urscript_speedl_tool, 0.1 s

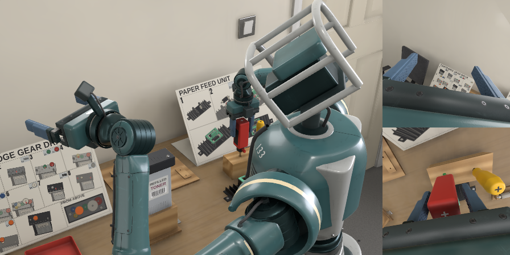R 178 1003 1637, 0 100 1, 88 0 47, 62. L -261 505 896, -77 11 63, 63 -7 78, 110. Base. Camera 1184, 0 52 86, 100 0 0

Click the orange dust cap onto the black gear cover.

speedl(in_tool([0.001, -0.003, -0.180, 0.00, 0.00, 0.00]), a=5) # right
rq_move(112) # right
speedl(in_tool([0.000, 0.000, 0.000, 0.00, 0.00, 0.00]), a=5) # left
rq_move(0) # left
set_base([0.000, 0.000, 0.00])
